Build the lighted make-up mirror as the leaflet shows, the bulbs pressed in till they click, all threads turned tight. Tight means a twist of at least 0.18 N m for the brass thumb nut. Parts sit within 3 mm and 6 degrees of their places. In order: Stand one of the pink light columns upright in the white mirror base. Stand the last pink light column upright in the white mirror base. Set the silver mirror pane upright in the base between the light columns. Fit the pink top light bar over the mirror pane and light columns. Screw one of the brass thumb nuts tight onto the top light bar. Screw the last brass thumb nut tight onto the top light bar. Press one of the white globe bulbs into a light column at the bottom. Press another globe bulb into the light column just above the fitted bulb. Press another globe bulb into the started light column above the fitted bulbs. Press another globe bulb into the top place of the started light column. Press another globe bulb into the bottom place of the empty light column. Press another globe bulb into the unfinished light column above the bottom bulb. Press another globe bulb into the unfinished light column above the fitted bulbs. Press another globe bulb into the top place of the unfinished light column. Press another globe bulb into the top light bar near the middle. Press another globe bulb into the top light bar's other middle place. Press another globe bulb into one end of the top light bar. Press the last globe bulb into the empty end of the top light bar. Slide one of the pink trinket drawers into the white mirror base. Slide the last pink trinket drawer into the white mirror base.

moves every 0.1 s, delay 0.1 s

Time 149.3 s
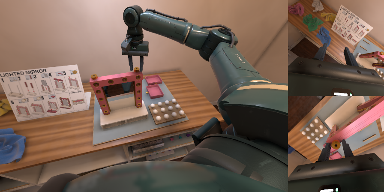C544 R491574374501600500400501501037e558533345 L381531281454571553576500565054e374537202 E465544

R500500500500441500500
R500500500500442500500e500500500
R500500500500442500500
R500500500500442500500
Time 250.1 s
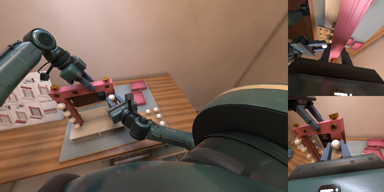C544 R462591344437509577577500564028e568607295 L445579348540591514470499595032e411548268 E465544

R504501504500501500500
R503501504500506500500
R502501504500513499500
R500501504500517499500
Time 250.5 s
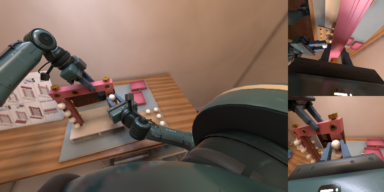C544 R462591344439508579579500561028e568607295 L445579348540591514470499595032e412547268 E465544

R498501505500517500500
R498501505500515500500
R498501505499511500500
R497501508499506500500
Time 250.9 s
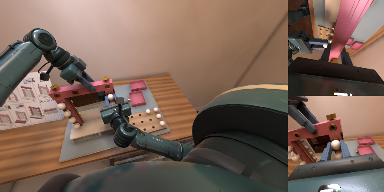C544 R461591345458508591591500542028e554613287 L445579348540591514470499595032e412547268 E465544

R497501512
R497501514
R496501517
R496501517
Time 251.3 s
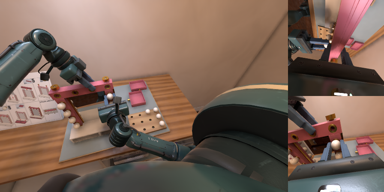C544 R460591346461509592592501539028e550613287 L444579348540591514470499595032e411547269 E465544

L503514497
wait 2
R497501512
R499501506
R501501500
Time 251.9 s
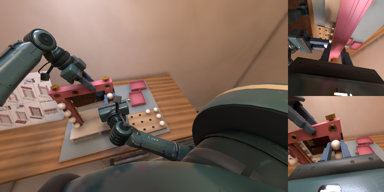C544 R460591347461509592592501539028e550613287 L444579349540590515468498595032e411547269 E465544

R501501498
R501501497
R501501497
hold
hold
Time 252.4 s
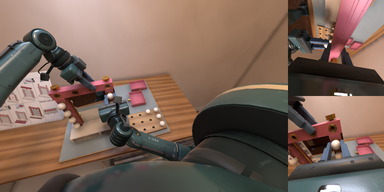C544 R460591346461509592592501539028e551613286 L445579348540590515468498595032e411548268 E465544

R501501497500501500512
hold
R501501498
hold
R502500495
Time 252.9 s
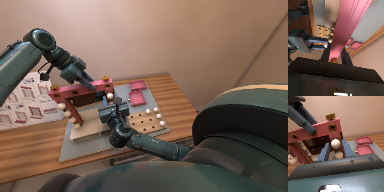C544 R460591346462509592592501538040e551613286 L444579348540590515468499595032e411548268 E465544

R506499485
R514504483495499498500
R523514489485499496503
R529523501476499494500
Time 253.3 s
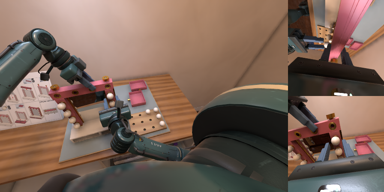C544 R464591341461512591592501539040e554614283 L445579348540590515468499595032e411548268 E465544

R529530513470499492500
R529533521468498490500
R529534522467498490500
R530533520466499490500e496495523
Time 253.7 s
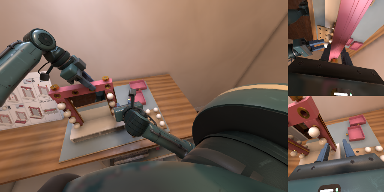C544 R477603345464552577592506539043e559612286 L445579348540590515468499595032e411548268 E465544

R531533518466500490500e492494523
R530532517466500490500e493491527
R531531517467501489500e501484538
R531529516468501489500e511476544
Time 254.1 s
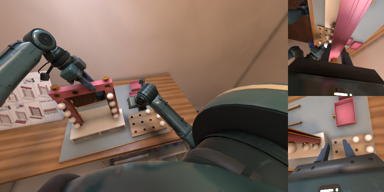C544 R490618354475588541593510535043e557609297 L445579348540590515469499595032e411548268 E465544

R531527515470501489500e514471544
R526521512474501490500e511473536
R519515508481500493500e506479526
R511509505489500496500e504486515
